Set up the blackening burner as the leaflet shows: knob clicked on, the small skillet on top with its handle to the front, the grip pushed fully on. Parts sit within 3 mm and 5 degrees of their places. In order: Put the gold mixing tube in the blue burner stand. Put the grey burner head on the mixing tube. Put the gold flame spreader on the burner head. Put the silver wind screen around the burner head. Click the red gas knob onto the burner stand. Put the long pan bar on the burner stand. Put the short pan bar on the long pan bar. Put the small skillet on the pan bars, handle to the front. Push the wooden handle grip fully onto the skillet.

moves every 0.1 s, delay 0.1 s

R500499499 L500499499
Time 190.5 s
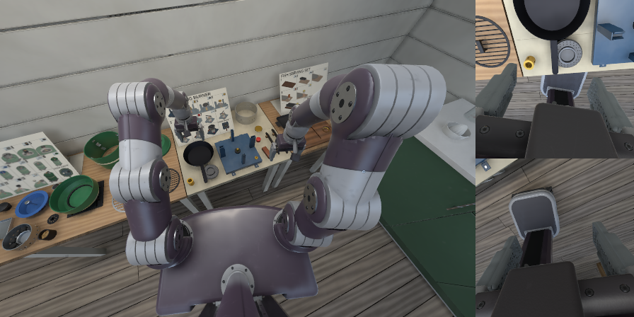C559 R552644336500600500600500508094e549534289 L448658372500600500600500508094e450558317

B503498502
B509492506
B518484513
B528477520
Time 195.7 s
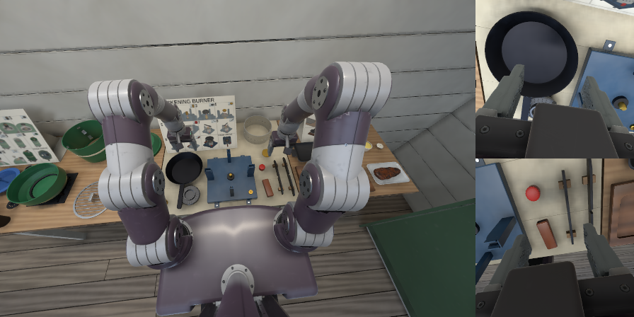C559 R550657352500600499600500508072e548545309 L439663356500600501600500508054e445552310

R494535542 L476512452
R494535541 L476512453
R495536538 L477512453
R495537534 L477512453
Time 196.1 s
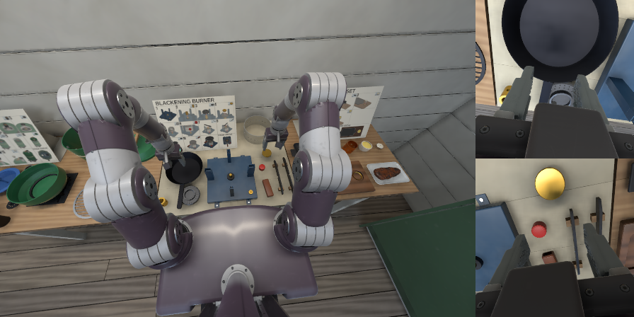C559 R548673369500600499600500508072e547560326 L429668337501600500600499508053e438549304

R496537525 L477512453
R498535516 L476512452
R499530508501499500500 L476512452
R500524504 L477513454
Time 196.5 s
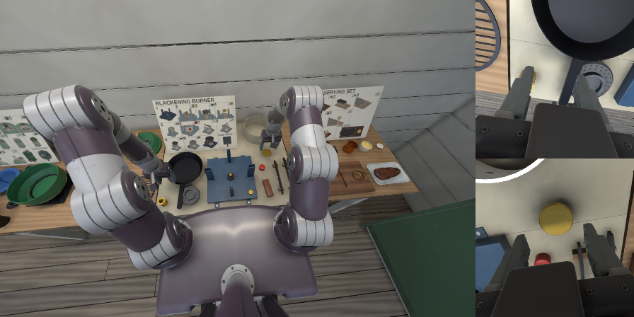C559 R547687377500600499600500509072e547574334 L419674317501600500600499508053e429550298

R500514501 L480516461
L485520468
L491522480
L496520491
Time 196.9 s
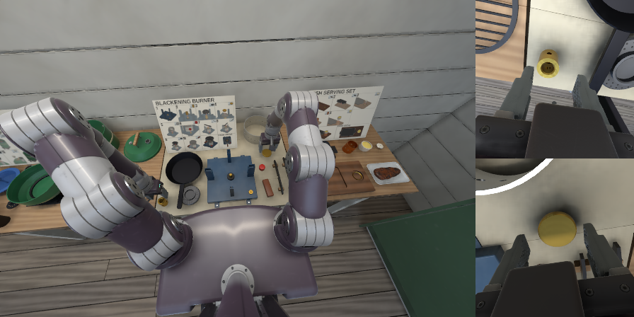C559 R547691377500600499600500509072e547577336 L413682305500600500600500508053e419555297

L499512498
hold
hold
hold
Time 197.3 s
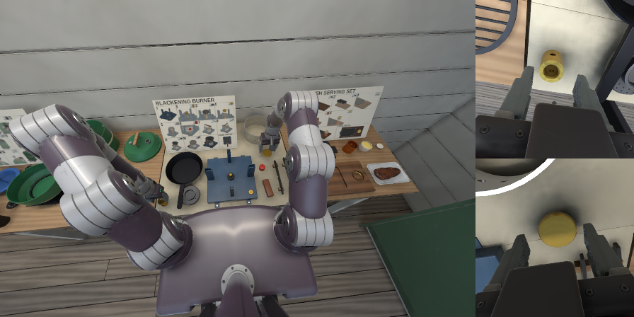C559 R547691377500600499600500509072e547577336 L412685304500600500600500508053e417558298

hold
hold
R501499499
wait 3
L498510499501500500500
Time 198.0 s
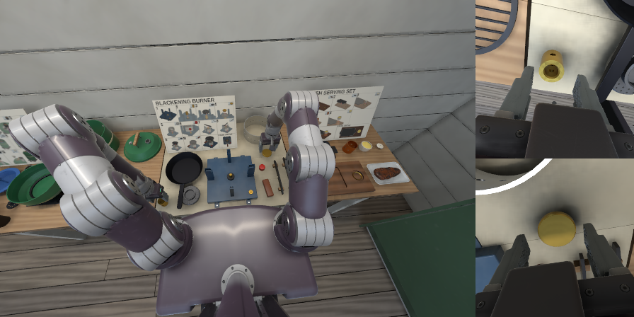C559 R548691377500600499600500509072e547577336 L412685304500600500600500508053e417558298

L496521499
L497524500
L499519500
L500510499
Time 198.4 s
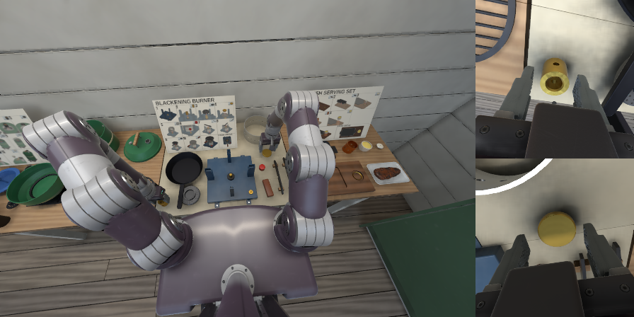C559 R548691377500600499600500509072e547577336 L411694304501600500600499508053e413566302

L501503499
hold
L501499499500500501460
L500499499500500501460
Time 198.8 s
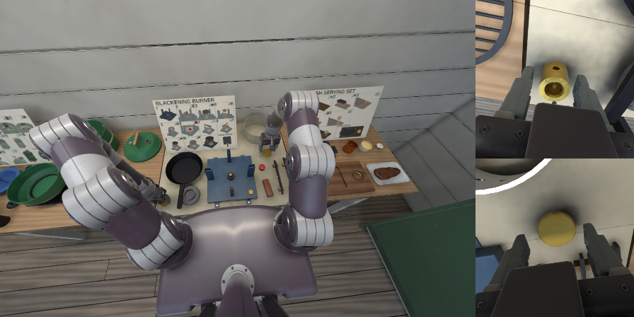C559 R548691377500600499600500509072e547577336 L411695304500600500600500508036e412568302

L500499500500500500464
hold
hold
hold
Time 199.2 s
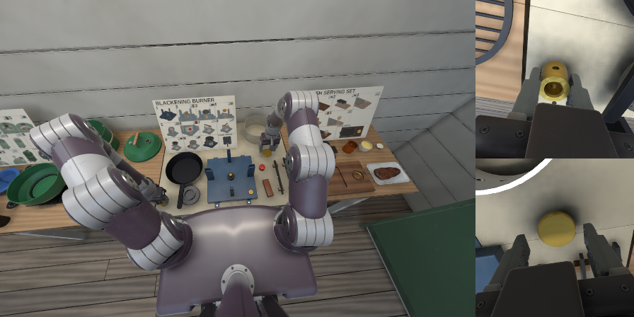C559 R548691377500600499600500509072e547577336 L411695304500600500600500508036e412568302

hold
hold
L501498499
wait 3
L501485499
L503471499
L508458501
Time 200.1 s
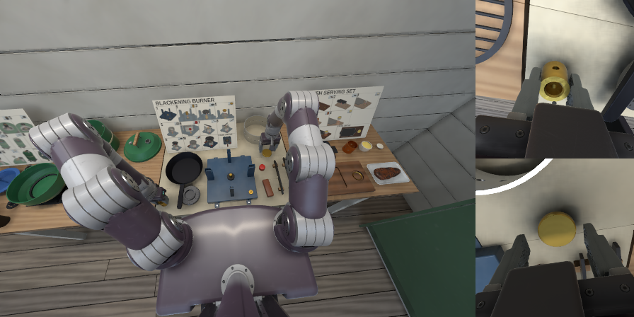C559 R548691377500600499600500509072e547576335 L411691304500600500600500508036e415562299

L516453504
R501499499 L526455509
L535461513
L542470516
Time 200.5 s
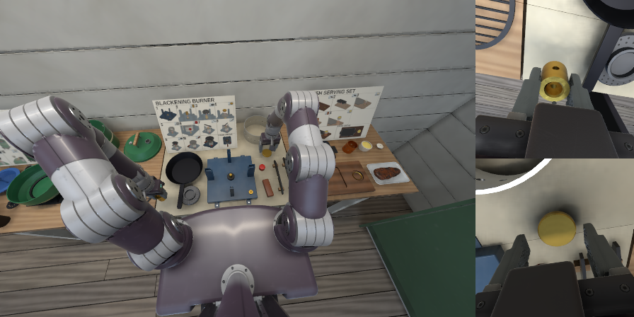C559 R548691377500600499600500509072e547577336 L419673307499600500600501508036e430546293

L547477517
L550482518
L551484519
L551484519
